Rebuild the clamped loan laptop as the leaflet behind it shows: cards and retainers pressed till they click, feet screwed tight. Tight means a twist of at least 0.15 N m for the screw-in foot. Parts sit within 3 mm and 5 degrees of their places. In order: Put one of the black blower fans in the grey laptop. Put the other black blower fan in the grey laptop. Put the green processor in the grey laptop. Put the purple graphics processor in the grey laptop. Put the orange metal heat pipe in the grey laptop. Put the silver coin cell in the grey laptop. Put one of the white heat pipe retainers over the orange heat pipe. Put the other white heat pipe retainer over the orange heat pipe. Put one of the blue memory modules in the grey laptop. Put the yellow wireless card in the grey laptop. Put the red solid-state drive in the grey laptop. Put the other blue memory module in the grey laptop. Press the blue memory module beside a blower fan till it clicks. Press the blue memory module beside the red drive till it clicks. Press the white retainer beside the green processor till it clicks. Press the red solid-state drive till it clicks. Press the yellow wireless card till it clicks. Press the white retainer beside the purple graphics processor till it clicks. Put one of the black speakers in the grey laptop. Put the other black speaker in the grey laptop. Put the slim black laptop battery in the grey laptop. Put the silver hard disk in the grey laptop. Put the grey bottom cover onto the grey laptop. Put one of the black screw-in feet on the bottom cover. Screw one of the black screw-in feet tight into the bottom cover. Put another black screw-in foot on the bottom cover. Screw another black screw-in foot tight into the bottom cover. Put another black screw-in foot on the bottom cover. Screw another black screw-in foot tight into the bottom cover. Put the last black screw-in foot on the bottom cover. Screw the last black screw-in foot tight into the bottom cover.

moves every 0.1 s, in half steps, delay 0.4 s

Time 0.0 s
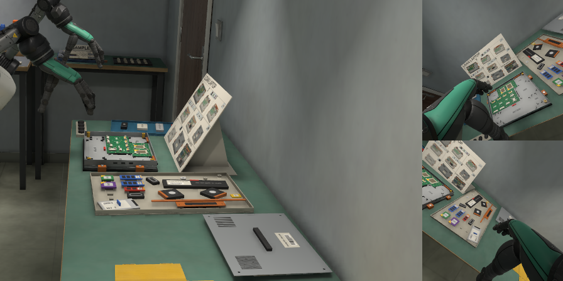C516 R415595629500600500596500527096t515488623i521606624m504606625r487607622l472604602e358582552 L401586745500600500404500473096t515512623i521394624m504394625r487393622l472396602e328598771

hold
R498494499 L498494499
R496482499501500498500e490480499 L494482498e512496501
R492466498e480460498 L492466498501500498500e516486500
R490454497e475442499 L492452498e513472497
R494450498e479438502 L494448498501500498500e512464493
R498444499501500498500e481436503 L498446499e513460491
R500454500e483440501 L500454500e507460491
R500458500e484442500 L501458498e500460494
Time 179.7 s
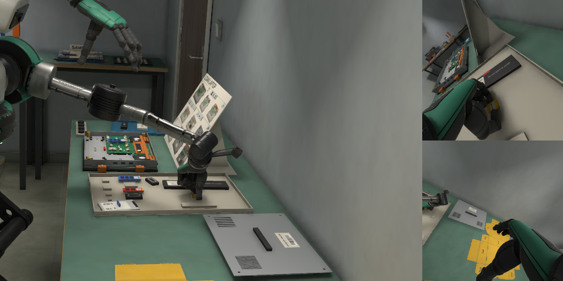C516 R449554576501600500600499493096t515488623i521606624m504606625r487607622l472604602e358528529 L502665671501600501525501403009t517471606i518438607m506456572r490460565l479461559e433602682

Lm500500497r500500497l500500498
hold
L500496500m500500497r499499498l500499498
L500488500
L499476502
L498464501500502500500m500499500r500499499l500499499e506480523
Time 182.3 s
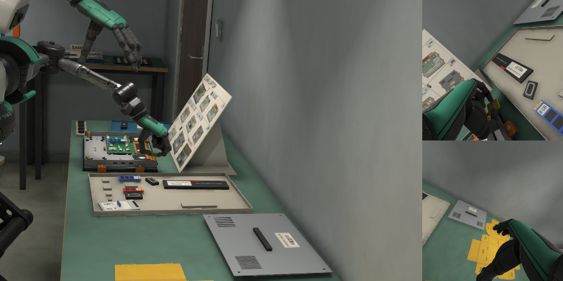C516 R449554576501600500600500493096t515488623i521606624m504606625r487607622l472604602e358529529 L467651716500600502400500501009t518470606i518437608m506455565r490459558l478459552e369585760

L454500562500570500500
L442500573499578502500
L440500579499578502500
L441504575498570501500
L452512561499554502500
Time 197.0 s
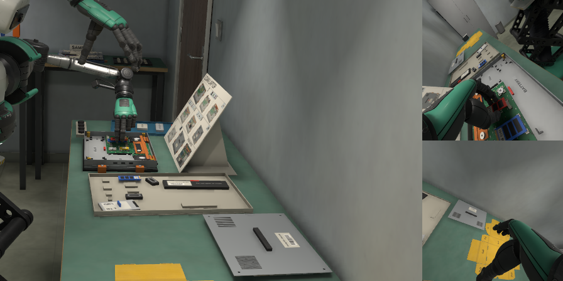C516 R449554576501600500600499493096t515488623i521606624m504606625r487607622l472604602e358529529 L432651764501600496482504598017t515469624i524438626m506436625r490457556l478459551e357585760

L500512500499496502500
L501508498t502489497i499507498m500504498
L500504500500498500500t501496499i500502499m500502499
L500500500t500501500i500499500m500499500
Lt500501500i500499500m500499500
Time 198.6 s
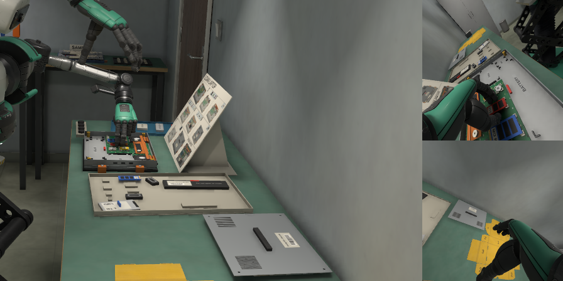C516 R449554576501600500600499493096t515488623i521606624m504606625r487607622l472604602e358529529 L432655765498600495476505597027t515475624i524433626m506433625r490457556l478459551e359585760

hold
L500494500t501500500
L500488500t500499500
L500480500i500499500r500500503l500501503
L499474498t500502500i500497500m500497500r500501504
L503468488t500505500i500495499m500494500r500502507l501502506
L507468475
L512474449i500497500r500499503l500500503
L519484424r500500502l500500502e490502499
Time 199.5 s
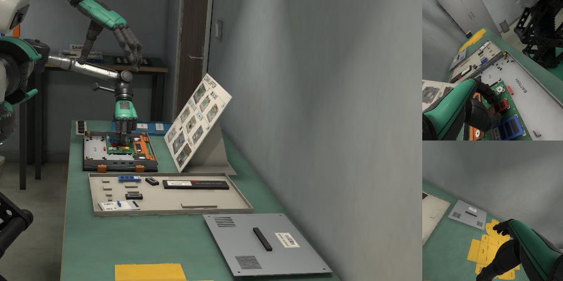C516 R449554576501600500600499493096t515488623i521606624m504606625r487607622l472604602e358529529 L432652765498600495476505597027t515474624i524432626m506433625r490458557l478459552e358585760

L526492401501500498500r500500502e492506500
L530498386
L532500380501502498500l501500501
L533500376r500501501l501500501
L533498374501500498500
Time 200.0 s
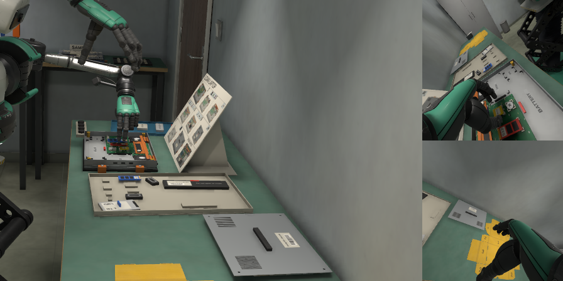C516 R449554576501600500600499493096t515488623i521606624m504606625r487607622l472604602e358529529 L435646752498600495476504597037t515479624i524427626m506427625r490459564l478461558e355584759

L533500376501500498500
L532502380
L530504388499500498500
L525516405
L518530428501500498500
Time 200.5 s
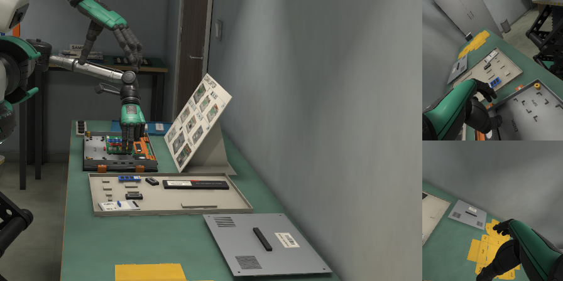C516 R450554576500600500600500493096t515488623i521606624m504606625r487607622l472604602e358528529 L444646719499600497477503597038t515479624i524427626m506427625r490460566l479461559e360584760

L511536460
L505532483
L501522496
L500512500
hold
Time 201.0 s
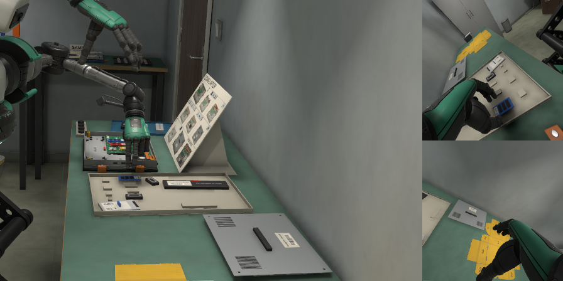C516 R450554576501600500600499493096t515488623i521606624m504606625r487607622l472604602e358528529 L450650694500600498477502597038t515479624i524427626m506427625r490460566l479461559e375585759

hold
hold
hold
hold
L500508500
L501516498
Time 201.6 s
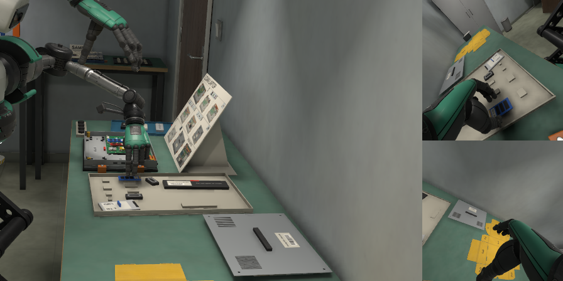C516 R449554576501600500600499493096t515488623i521606624m504606625r487607622l472604602e358528529 L451655693501600497477503597038t515479624i524427626m506427625r490460566l479461559e378586758

L501522498
L501522498
L499518498
L500510500t500497500i500504500m500502500
Lt500495500i500506500m500505500
L499500502t500495500i500506500
Lt500496500i500506500m500505500
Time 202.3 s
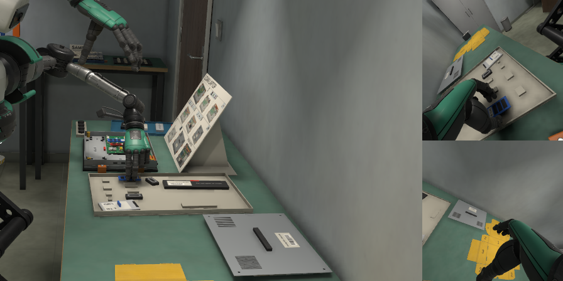C516 R450554576501600500600499493096t515488623i521606624m504606625r487607622l472604602e358528529 L451659693501600497477503597038t515479624i524427626m506427625r490460566l479461559e379587758

Lt500499500i500506500m500505500
Lt500501500i500501500m500502500
Lt500494499i499503499m500501499
Lt501487497i499504498m500502498r500500497l500500498
Lt502483496i499507498m500505498l501500497
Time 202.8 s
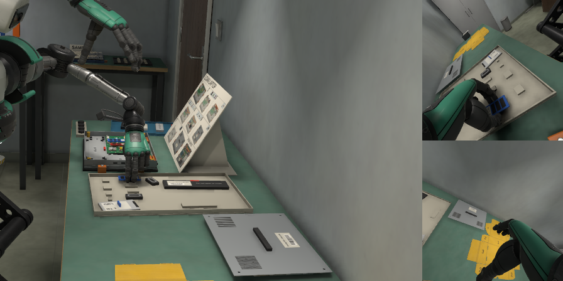C516 R449554576501600500600499493096t515488623i521606624m504606625r487607622l472604602e358528529 L451660693501600497477503597029t515475624i524432626m506431625r490460566l479461559e379587758

Lr500500497
L500498500i499508498m500506498r500500497l501499497
L500494500i499509498
L500486500r500500497l500500498
L500478500r500499497l500500498
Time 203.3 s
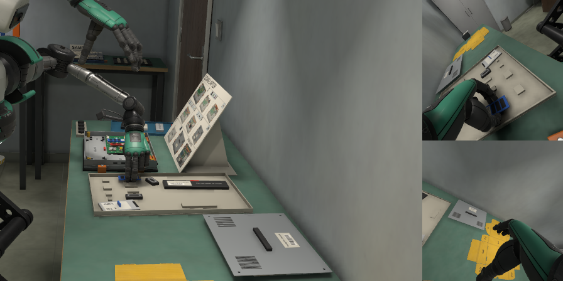C516 R449554576501600500600499493096t515488623i521606624m504606625r487607622l472604602e358528529 L451660693501600497477503597026t515474624i524434626m506433625r490460564l479461558e379587758

L499470502
L498460506m499506498r500499497l500499498
L496452515
L488454544500502500500
L478462577r500499499l500499499
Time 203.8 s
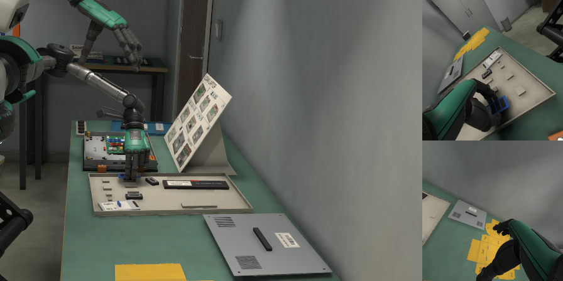C516 R450554576501600500600499493096t515488623i521606624m504606625r487607622l472604602e358528529 L451658693501600497477503597025t515474624i524434626m507433625r490460560l479460554e378587758

L472478606e433496508
L467494624500502500500e436502505
L465500631r500499499e444504501
L466498634
L464502635499502502500
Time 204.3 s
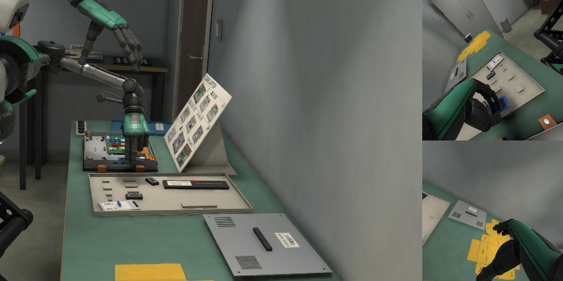C516 R450554576500600500600500493096t515488623i521606624m504606625r487607622l472604602e358528529 L448647702501600497478503597025t515474624i524434626m506433625r490459557l478459552e370585759

L464502633
L466500634502502501500
L466502634502504501500
L466502634
L467502630
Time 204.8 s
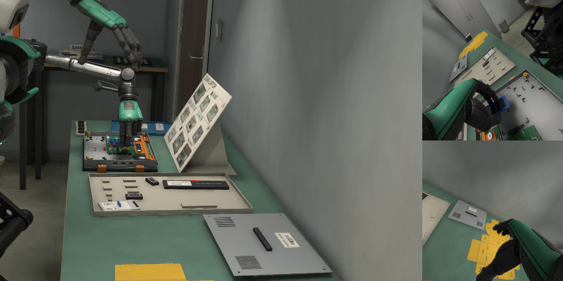C516 R449554576501600500600499493096t515488623i521606624m504606625r487607622l472604602e358528529 L439646737502600496479504598025t515474624i524434626m506433625r490457556l478458551e356584760

L472504615
L475508595
L483516566503502503500
L491522541
L496520520
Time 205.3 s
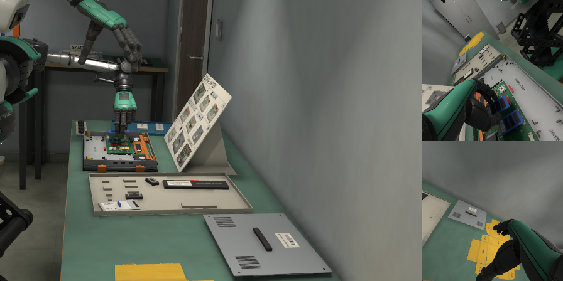C516 R449554576501600500600499493096t515488623i521606624m504606625r487607622l472604602e358528529 L430646772502600496481505598025t515474624i524434626m506433625r490457556l478458551e358584760

L498514508502500501500
hold
hold
hold
hold
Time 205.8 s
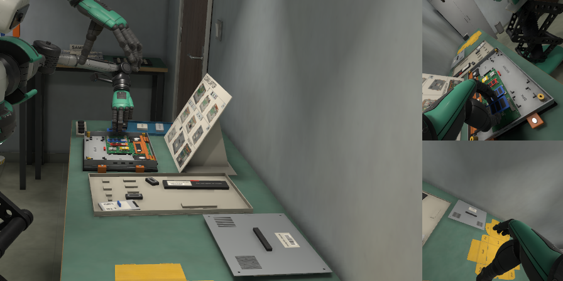C516 R449554576501600500600499493096t515488623i521606624m504606625r487607622l472604602e358528529 L426649788501600496481504598025t515474624i524434626m506433625r490457556l478458551e368585760

hold
L502506499500498500500
L502514499499496502500
L502518499499496504500
L501518498501496504500
L500514500
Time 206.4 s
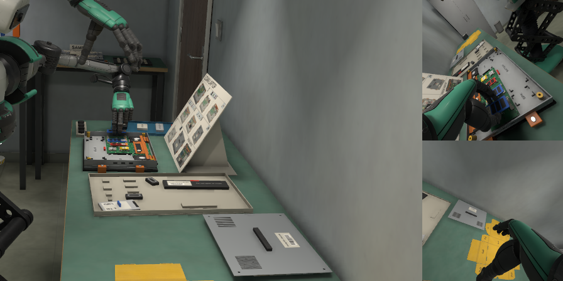C516 R449554576501600500600499493096t515488623i521606624m504606625r487607622l472604602e358528529 L426651788501600497481503598025t515474624i524434626m506433625r490457556l478458551e368585760

L500508500t501489498i499507498m500504499
Lt500496499i500502499m500501499
Lt500501500i500499500m500499500
Lt500501500i500498500m500499500
Lt500502500i500498500m500498500
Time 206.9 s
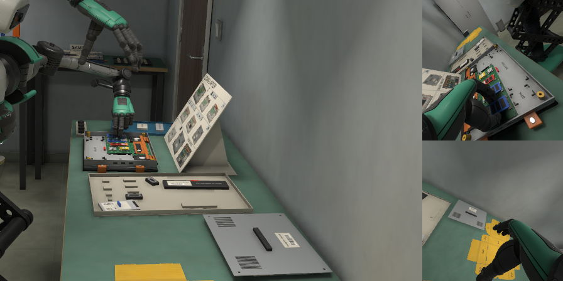C516 R450554576501600500600499493096t515488623i521606624m504606625r487607622l472604602e358528529 L427655788498600497478503598025t515474624i524434626m506433625r490457556l478458551e369586759

Lt500502500i500498500m500497500
Lt500503500i500497500m500497500
Lt500501500i500496500m500499500r500501502l500501501
Lm500499500r500503503l500501504
Li499499500r500502506l500501503
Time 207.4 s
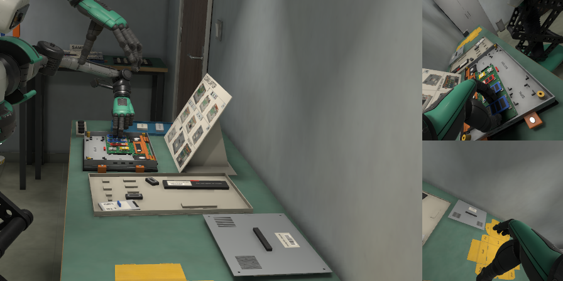C516 R449554576501600500600499493096t515488623i521606624m504606625r487607622l472604602e358528529 L427655788498600497478503598030t515476624i525432626m506431625r490457556l478458551e370586759

Lr500501504l501501505
Lr500500503l501501504
L499500502r500500502l500500503
Lr500500502l500500502
Lr500500502
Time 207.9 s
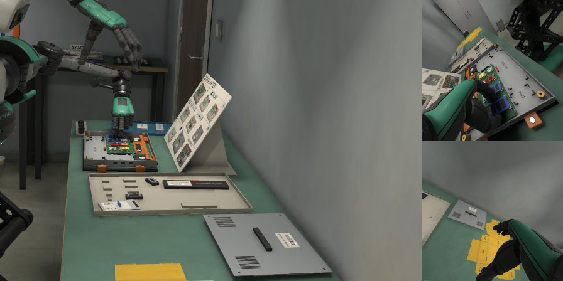C516 R449554576501600500600499493096t515488623i521606624m504606625r487607622l472604602e358528529 L427655788498600497478503598035t515478624i524428626m506428625r490460560l478460554e370586759

Lr500500502
Lr500500502l501500501
hold
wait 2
L500494500
L500488500l500501500
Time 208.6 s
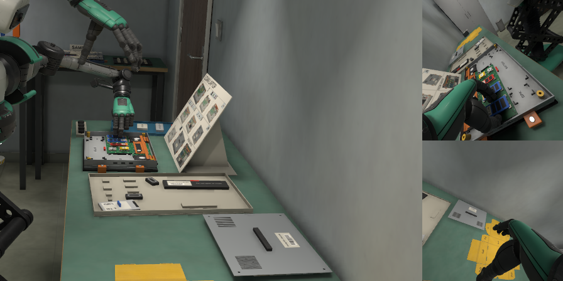C516 R449554576501600500600499493096t515488623i521606624m504606625r487607622l472604602e358528529 L427655788498600497478503598035t515478624i524428626m506428625r490460566l479460559e370586759

L498480499
L499478498498500499500t500498500i500503500m500502501
L500484492496500499500t501496499m500501500
L502494486492500498500t501491498i500505499m500503499r500499498l500499498
L502500486489502495500t500499500i500501500m500501500r500500501l500499500
L501502490485504494500i500499500l500500501
L501500488487504494500
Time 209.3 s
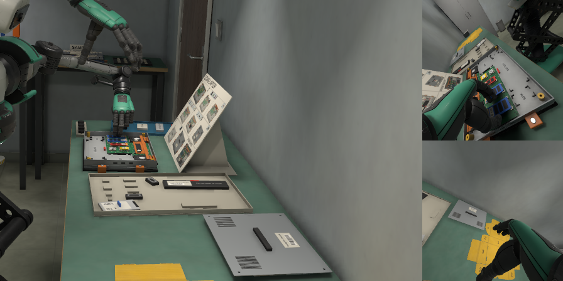C516 R449554576501600500600499493096t515488623i521606624m504606625r487607622l472604602e358528529 L427652788498600496478503598034t515478624i524429626m506429625r490460566l479461560e369586760

L504500487491502495500
L502500486t500501500
L501502490
L502506494
L501510498
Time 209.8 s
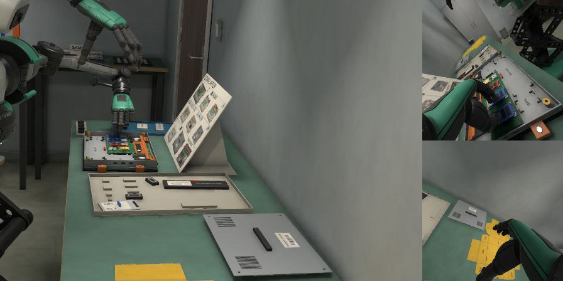C516 R450554576501600500600499493096t515488623i521606624m504606625r487607622l472604602e358528529 L427651784502599487481514597029t515475624i524431625m506430625r490460566l479461560e370586759

L500514500
L499518502
L500524500500502500500
L500530500t500502501
L501534498
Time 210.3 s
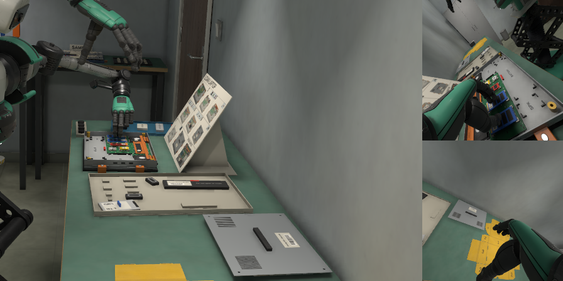C516 R449554576501600500600499493096t515488623i521606624m504606625r487607622l472604602e358528529 L428652782503599485481516597030t515475624i524431625m506430625r490460567l479461560e369586759

L501536498t500504502
Lt501505503
Lt501506503
Lt501507503
L501532496t501508503
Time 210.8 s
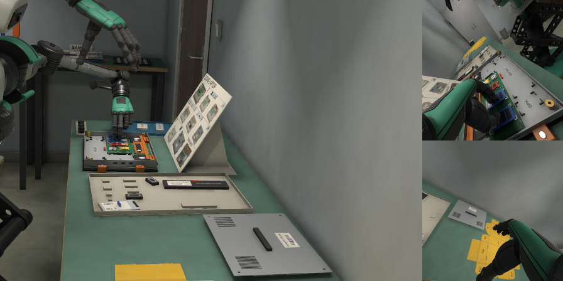C516 R449554575501600500600499493096t515488623i521606624m504606625r487607622l472604602e358528529 L427653783504599486481514597027t515473623i524431625m506430625r490460567l479461560e370586759

L501522496t501509503
L501510496t501509503
L501496498t501509503
L500484500t500509502
L498478499
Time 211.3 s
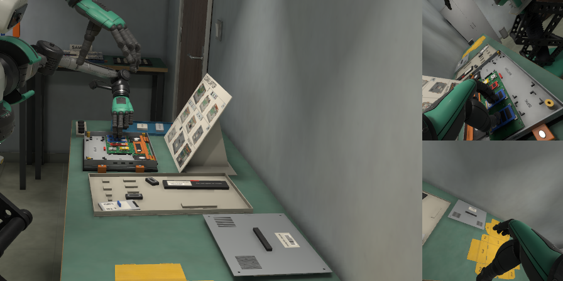C516 R449554575501600501600499493096t515488623i521606624m504606625r487607622l472604602e358528529 L427653783504599487481513597027t515472624i524431625m506430625r490460567l479461560e370586759

L499482498t499498499
L499490498t500494498
hold
hold
hold
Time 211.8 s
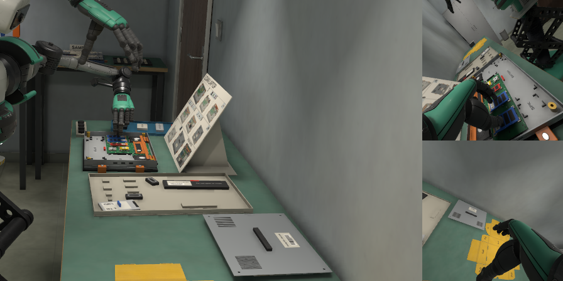C516 R450554576500600500600500493096t515488623i521606624m504606625r487607622l472604602e358529529 L428650782503599485482515597037t515482627i524431625m506430625r490460567l479461560e368586760

hold
hold
L502500492
L504500480
L506502464e474502503
L509502453e468502503
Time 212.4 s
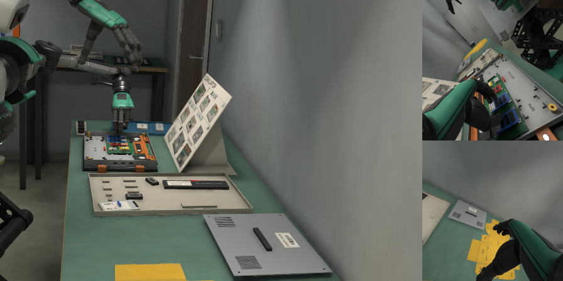C516 R449554576501600500600499493096t515488623i521606624m504606625r487607622l472604602e358528529 L428649782503599485482516597031t516476625i524431625m506430625r490460567l479461560e368585760

L509504453e475502501
L508506463e483498501
L504510478e494502500
L502508492
L501510498
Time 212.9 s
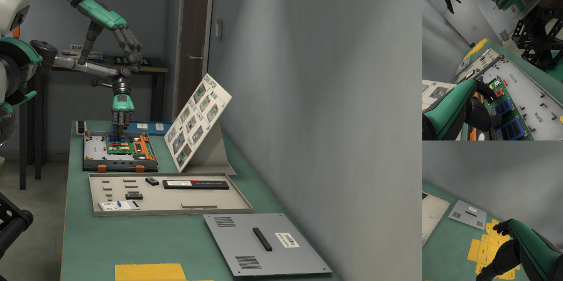C516 R449554576500600500600500493096t515488623i521606624m504606625r487607622l472604602e359529529 L429650775503599485482515597031t516476625i524431625m506430625r490460567l479461560e363586760

L500512500
L500516500
L498520499t499500500
L498526499
L500532500
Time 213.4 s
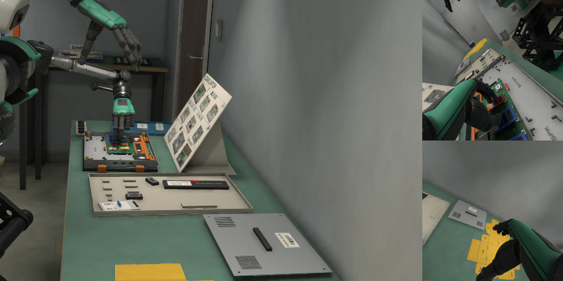C516 R449554576500600500600500493096t515488623i521606624m504606625r487607622l472604602e358529529 L430652770503599485482515597031t516476625i524431625m506430625r490460567l479461560e361586760

L500536500
L501538498t500502501
hold
Lt500504502
hold
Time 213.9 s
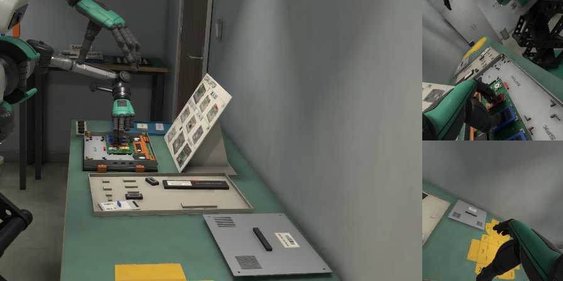C516 R449554575501600500600499493096t515488623i521606624m504606625r487607622l472604602e358529529 L430653770504599486481514597029t515474624i524431625m506430625r490460567l479461560e362586760

L499534498t499504502
L499522498
L499510496t499505503
L501494498
L500482500t499504502
L500478500t499503500
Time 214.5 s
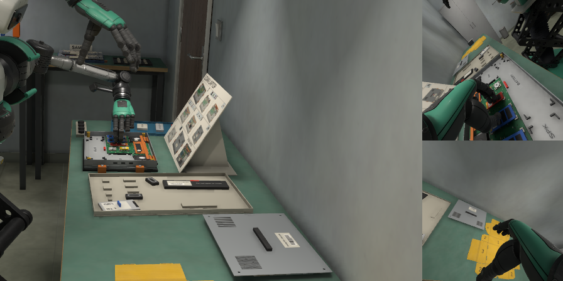C516 R449554575501600500600499493096t515488623i521606624m504606625r487607622l472604602e358529529 L430653771504599488481513597028t516474623i524431625m506430625r490460567l479461560e362586760

L499482498t500498499
hold
Lt501497499
hold
hold
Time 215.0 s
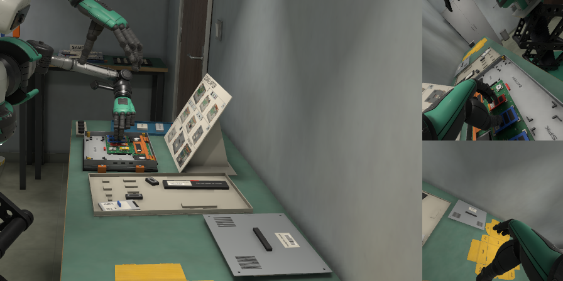C516 R450554576500600500600500493096t515488623i521606624m504606625r487607622l472604602e358529529 L430650770503599485482515597033t514479626i524431625m506430625r490460567l479461560e361585760

hold
hold
L508500500500498500500
L518500501500496500500
L533500501500484500500
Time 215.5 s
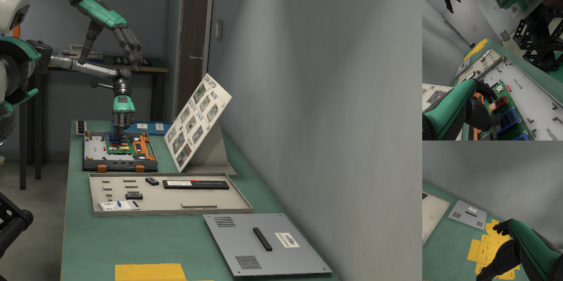C516 R449554576501600500600499493096t515488623i521606624m504606625r487607622l472604602e358529529 L430649770503599485482515597030t515475625i524431625m506430625r490460567l479461560e360585760

L546500500500470500500
L556500499500460500500
L558500500500458500500
L550502500500468500500
L537502500500484500500
L523502500501494498500
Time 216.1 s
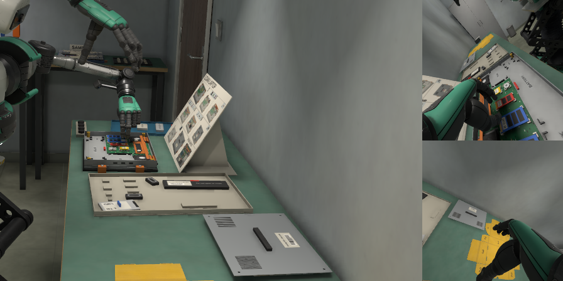C516 R450554576501600500600499493096t515488623i521606624m504606625r487607622l472604602e358529529 L437649770505599485471515594030t515475625i524431625m506430625r490460567l479461560e363585760

L511502499
L502506501
L500512500
L500516500
L500520500
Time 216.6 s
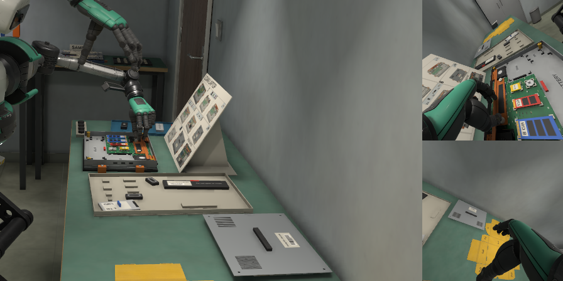C516 R449554576501600500600499493096t515488623i521606624m504606625r487607622l472604602e358529529 L448650770508599486450516585030t515475625i524431625m506430625r490460567l479461560e366586760

L500526500t499501500
L500530500t499502500
L501534498t499504501
L502534499
L503504503500500500500t499507502i500499500m500499500
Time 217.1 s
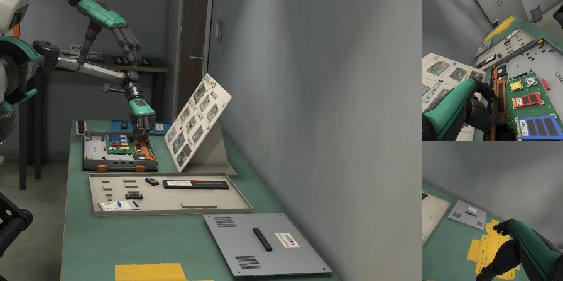C516 R449554576501600500600499493096t515488623i521606624m504606625r487607622l472604602e358529529 L449651770509599487449516585028t516474624i524431625m506430625r490460567l479461560e367586760

Lt499508502
Lt499508502
hold
Lt498506501
L499506502
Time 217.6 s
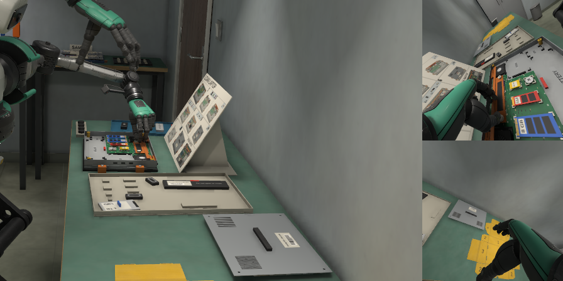C516 R449554575501600500600499493096t515488623i521606624m504606625r487607622l472604602e358529529 L448652771508599489449514585027t515472623i524430625m506430625r490460567l479461560e367586760

hold
L499504502t499506501
L499502502t498506501
L499500502t498504501i500501500m500501500
L498494499t499502500
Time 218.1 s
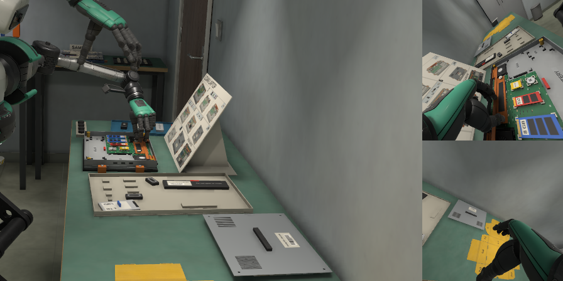C516 R449554576501600500600499493096t515488623i521606624m504606625r487607622l472604602e358529529 L449651771509599488449515585031t515476624i524430625m506430625r490460567l479461560e367586760

L496486499498502501500
L499482498t500499500
L501484498t500498500
L499490498498500499500
hold
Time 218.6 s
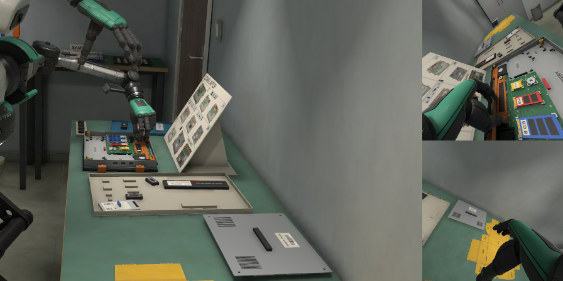C516 R449554576501600500600499493096t515488623i521606624m504606625r487607622l472604602e358529529 L449651771509599488449515585032t515478625i524430625m506430625r490460567l479461560e366586760

L500498500
hold
hold
L493500494
L487502488500496500500
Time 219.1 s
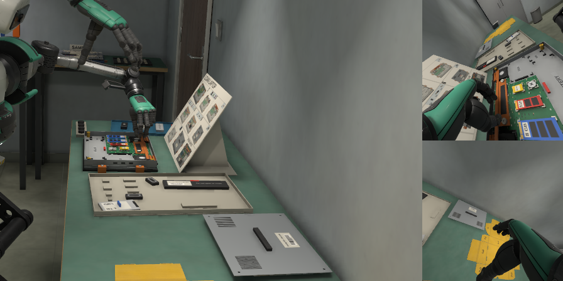C516 R449554576501600500600499493096t515488623i521606624m504606625r487607622l472604602e358529529 L449648770508599486450516585031t515476625i524431625m506430625r490460567l479461560e366585760

L476504481500484500500
L467504476500470500500
L460504472500460500500
L461506468500458500500
L466510472500470500500
L476512481500484500500
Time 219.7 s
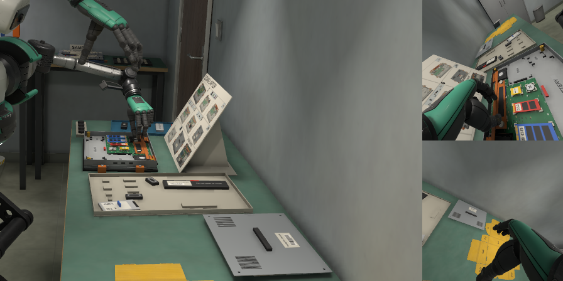C516 R450554576500600500600500493096t515488623i521606624m504606625r487607622l472604602e358529529 L446648768509599487445516582031t515476625i524431625m506430625r490460567l479461560e361585760

L486510490
L495508496
L501510498
L500512500
L500516500
